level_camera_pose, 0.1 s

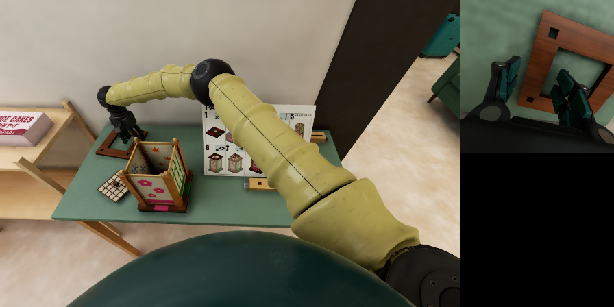R -448 702 641, 1 100 0, -98 1 18, 62. Base. Head -15 52. Camera 742, 0 78 62, 100 0 0
R388676410501600500402501518062 B500500500 E500500

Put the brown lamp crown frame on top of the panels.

R388677410501600500402501518062
